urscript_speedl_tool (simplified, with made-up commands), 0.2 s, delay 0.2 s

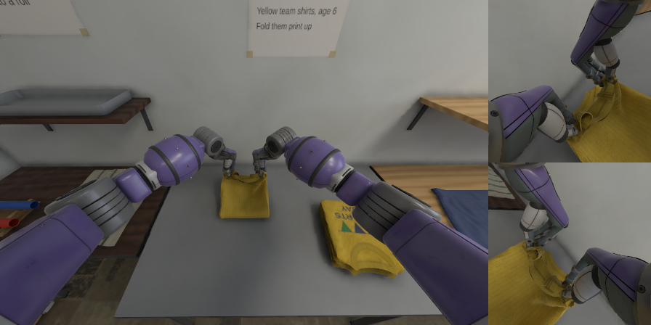R 62 462 490, 2 100 -6, -37 6 93, 0, tips 15 37 125, 22 52 126, 1 51 125, -12 47 122. L -59 463 490, -3 100 -6, -37 -7 -93, 1, tips 16 -35 125, 21 -51 126, 6 -51 125, -13 -47 121. Base. Head 0 40. Camera 583, 0 64 77, 100 0 0

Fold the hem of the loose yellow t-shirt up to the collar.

right: speedl(in_tool([-0.009, 0.027, 0.071, 0.02, -0.03, 0.00]), a=5)
right: rq_move(255)
right: set_thumb([0.000, 0.000, 0.000])
right: set_index([0.000, 0.000, 0.000])
right: set_middle([0.000, 0.000, 0.000])
right: set_ring([0.000, 0.000, 0.000])
left: speedl(in_tool([-0.008, -0.030, 0.073, -0.02, 0.01, 0.00]), a=5)
left: rq_move(255)
left: set_thumb([0.000, 0.000, 0.000])
left: set_index([0.000, 0.000, 0.000])
left: set_middle([0.000, 0.000, 0.000])
left: set_ring([0.000, 0.000, 0.000])
set_base([0.000, 0.000, 0.00])
set_head([0.00, 0.00])
